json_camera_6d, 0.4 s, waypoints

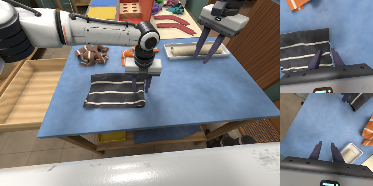R 258 -153 484, 0 56 83, -58 -68 46, 40. L 3 -17 541, -6 56 83, 100 3 5, 44. Base. Head -5 56. Camera 1252, 0 -56 -83
{"right": {"position": [0.258, -0.153, 0.484], "rotation": [-0.815, 0.479, -0.324, -0.579, -0.675, 0.457], "gripper": 0.040}, "left": {"position": [0.003, -0.017, 0.541], "rotation": [0.000, -0.830, 0.558, 0.998, 0.033, 0.049], "gripper": 0.044}, "base": [0.000, 0.000, 0.000], "head": [-0.087, 0.977]}

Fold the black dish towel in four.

{"right": {"position": [0.258, -0.153, 0.483], "rotation": [-0.810, 0.485, -0.329, -0.586, -0.671, 0.454], "gripper": 0.040}, "left": {"position": [0.004, -0.015, 0.542], "rotation": [-0.001, -0.829, 0.560, 0.997, 0.040, 0.061], "gripper": 0.011}, "base": [0.000, 0.000, 0.000], "head": [-0.088, 0.976]}
